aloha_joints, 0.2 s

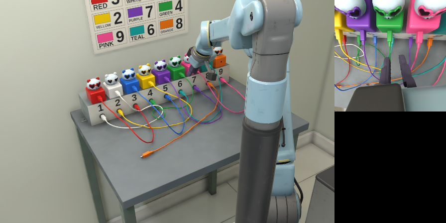R joints 32 21 19 93 -1 47 -49, 622 -126 139, 49 12 -86, 24 -97 0, 18. Torso joints 299. Base. Camera -337 468 666, 76 -39 -52, -48 -88 -5
[0.559, 0.373, 0.340, 1.620, -0.016, 0.825, -0.849, 0.25, 0.299, 0.000, 0.000, 0.000]

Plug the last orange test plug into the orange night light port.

[0.639, 0.328, 0.466, 1.726, 0.062, 0.841, -1.090, 0.25, 0.299, 0.000, 0.000, 0.000]
